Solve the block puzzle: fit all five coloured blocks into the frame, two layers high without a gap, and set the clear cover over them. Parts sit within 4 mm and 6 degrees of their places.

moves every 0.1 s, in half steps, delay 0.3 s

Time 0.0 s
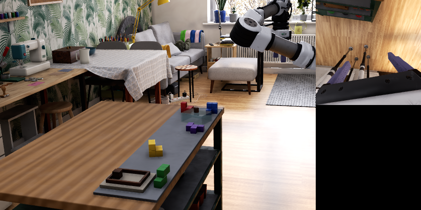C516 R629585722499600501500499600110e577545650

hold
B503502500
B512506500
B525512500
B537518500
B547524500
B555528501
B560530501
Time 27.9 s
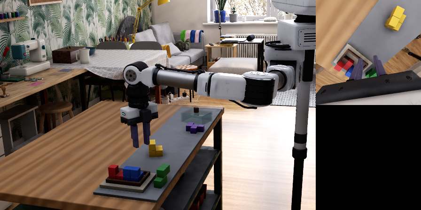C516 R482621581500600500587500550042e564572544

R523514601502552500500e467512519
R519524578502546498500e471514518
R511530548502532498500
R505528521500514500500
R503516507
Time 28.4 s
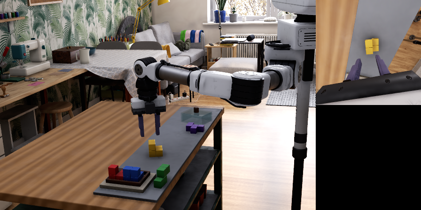C516 R488624607500600500600500510042e556573549

R502504502500500500500
hold
R498500500
hold
hold
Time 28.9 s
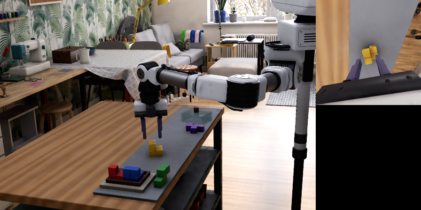C516 R488627610500600500600500503042e555575549

hold
R497516495
R495534491
R495544493
R498540498
R500524500
R502510500
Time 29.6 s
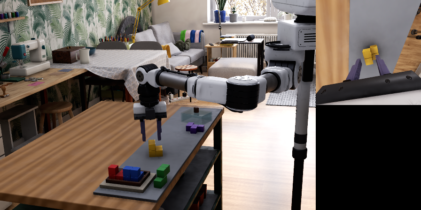C516 R487633609500600500600500503042e555578549

R500502500
R500500500500502500471
hold
hold
R500500500
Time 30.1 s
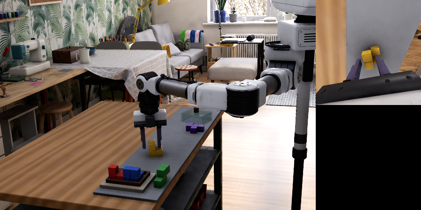C516 R487636609500600500600500503042e555580549

hold
hold
hold
hold
R500476500500494500500
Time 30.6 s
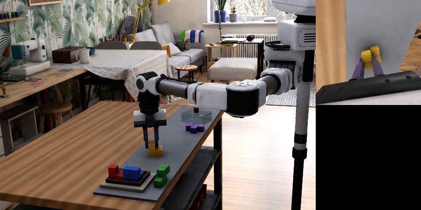C516 R487636609500600500600500502023e555580549

R500452500500484500500
R499438496500464500500e502460500
R499442494500444500500e504460499
R498446490500432500500e507466497
R496452485500430500500e506468499
R495460479500430500500
R496462475500430500500
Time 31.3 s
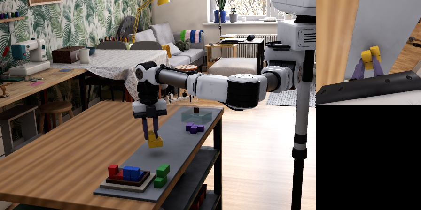C516 R487624608500600500595500531023e556573549

R495466469498430498500
R496472463498430498500e515474494
R492478458498430500500e517478493
R493482454500430500500e520482491
R491488450500430500500e520486491
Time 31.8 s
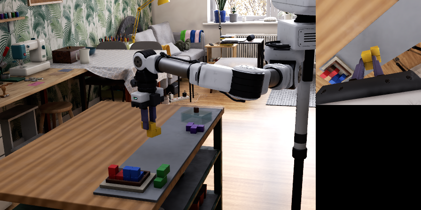C516 R486615602500600500560500580023e558567548

R492492444500430500500e522484491
R491498440498430500500
R491500438498430500500
R490500432498430500500
R489500427500430500500e522490491
